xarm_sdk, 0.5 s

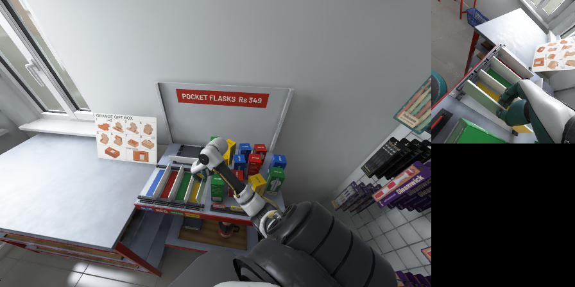R 422 -281 77, -12 -12 -99, 73 66 -17, 1, tips 15 39 125, 23 55 125, 6 54 125, -10 42 57, -22 42 52. Base. Head -40 40. Camera 58 -59 674, 58 -49 -65, -64 -77 0
arm.set_servo_cartesian([421.9, -280.9, 76.7, -170.2, 0.1, 132.2])
arm.set_gripper_position(10)
arm.move_thumb(15.2, 38.7, 124.7)
arm.move_index(23.5, 55.4, 125.0)
arm.move_middle(6.5, 54.2, 125.3)
arm.move_ring(-10.2, 41.6, 56.9)
arm.move_little(-21.6, 41.6, 51.6)
base.move(0.0, 0.0, 0.0)
head.move(-40.0, 40.2)

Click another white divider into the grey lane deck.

arm.set_servo_cartesian([421.6, -284.1, 71.4, -170.1, -1.4, 135.7])
arm.set_gripper_position(0)
arm.move_thumb(15.7, 46.0, 121.9)
arm.move_index(23.0, 52.2, 124.2)
arm.move_middle(5.8, 49.8, 123.4)
arm.move_ring(-10.4, 41.8, 56.8)
arm.move_little(-21.2, 41.6, 51.4)
base.move(-0.2, -0.1, 0.0)
head.move(-39.8, 40.1)
